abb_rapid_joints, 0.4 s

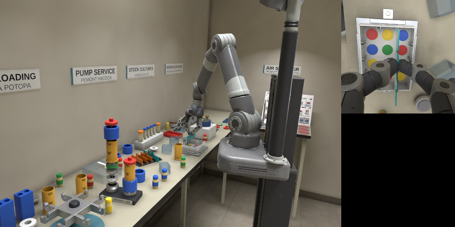R joints 42 22 -18 115 7 59 -76, 354 -362 124, 13 14 -98, 97 -24 9, 0, tips 0 -11 175, 30 95 176, 0 8 177, -30 95 176. Torso joints 695. Base. Camera 139 1222 595, 21 -95 -22, -97 -22 3
MoveAbsJ [41.9,21.6,-18.0,114.8,7.0,58.6,-76.4], vmax, fine, tool0;
g_MoveTo 0.0;
Set_thumb [0.0,-10.8,174.7];
Set_index [30.3,95.1,175.9];
Set_middle [0.0,8.4,176.9];
Set_ring [-30.3,95.2,175.9];
Set_torso [695.5];
Set_base [0.0,0.0,0.0];

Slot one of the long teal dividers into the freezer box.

MoveAbsJ [41.7,22.2,-17.8,115.1,7.9,57.5,-75.8], vmax, fine, tool0;
Set_thumb [0.0,4.0,167.6];
Set_index [30.3,94.9,176.0];
Set_middle [0.0,-14.8,164.6];
Set_ring [-30.3,94.9,176.0];
